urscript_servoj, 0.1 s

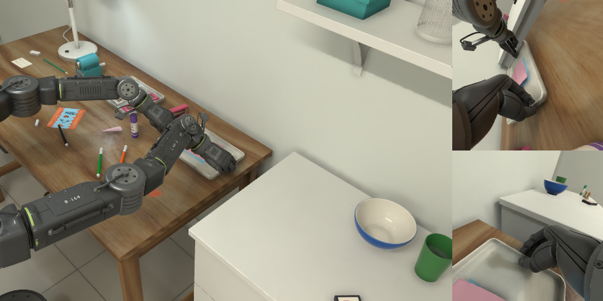R joints 82 12 -85 37 36 -78 125, 757 -231 16, 47 3 -88, 12 -99 3, 5, tips 13 30 104, 20 49 105, 5 47 105, -8 34 56, -18 33 50. L joints 87 8 -94 38 113 -46 -61, 718 14 19, 34 5 -94, -24 97 -4, 3, tips 13 -31 104, 18 -44 106, 3 -49 105, -10 -44 102, -24 -45 92. Torso joints 518. Camera -10 -873 919, 58 50 -64, 68 -73 6
servoj([1.4346, 0.2010, -1.4762, 0.6536, 0.6238, -1.3644, 2.1752]) # right
rq_move(238) # right
set_thumb([0.013, 0.030, 0.104]) # right
set_index([0.020, 0.049, 0.105]) # right
set_middle([0.005, 0.047, 0.105]) # right
set_ring([-0.008, 0.034, 0.056]) # right
set_little([-0.018, 0.033, 0.050]) # right
servoj([1.5232, 0.1408, -1.6400, 0.6717, 1.9663, -0.7983, -1.0715]) # left
rq_move(245) # left
set_thumb([0.013, -0.031, 0.104]) # left
set_index([0.018, -0.044, 0.106]) # left
set_middle([0.003, -0.049, 0.105]) # left
set_ring([-0.010, -0.044, 0.102]) # left
set_little([-0.024, -0.045, 0.092]) # left
set_torso([0.518])

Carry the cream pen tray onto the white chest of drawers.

servoj([1.4340, 0.1987, -1.4768, 0.6494, 0.6234, -1.3626, 2.1743]) # right
rq_move(254) # right
set_thumb([0.013, 0.034, 0.104]) # right
set_middle([0.005, 0.042, 0.105]) # right
set_little([-0.018, 0.033, 0.051]) # right
servoj([1.5225, 0.1400, -1.6395, 0.6692, 1.9668, -0.7991, -1.0732]) # left
rq_move(253) # left
set_thumb([0.013, -0.034, 0.104]) # left
set_index([0.018, -0.042, 0.105]) # left
set_ring([-0.010, -0.043, 0.102]) # left
set_little([-0.023, -0.044, 0.092]) # left
